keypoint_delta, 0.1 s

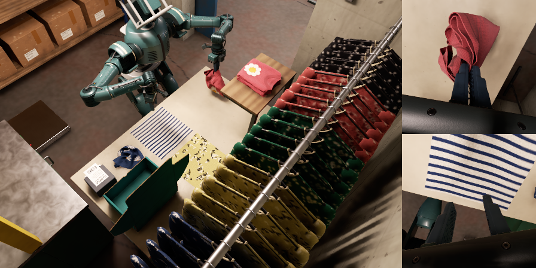R -228 1318 1029, 1 100 -2, -19 -1 -98, 40. L 129 1289 1291, 3 99 -13, 66 8 75, 4. Base. Camera 1501, 2 84 54, 100 -3 0

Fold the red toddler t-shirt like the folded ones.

R500500500 L491500489499501502493499496 B500500500
